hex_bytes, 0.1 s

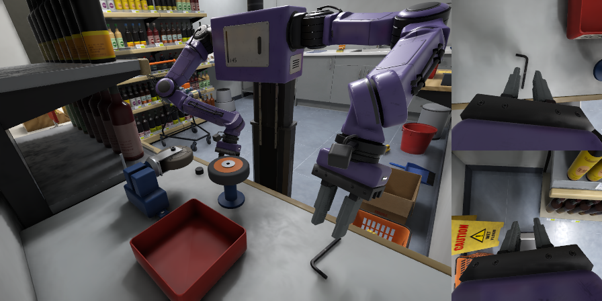R -51 496 784, -28 87 -41, -87 -5 50, 30. L 155 299 284, -28 94 -20, -57 0 82, 29. Base. Camera 1252, -4 45 89, 100 8 0

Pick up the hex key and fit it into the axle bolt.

800800800800800800AF17DC7FB862800800800B1E800800800
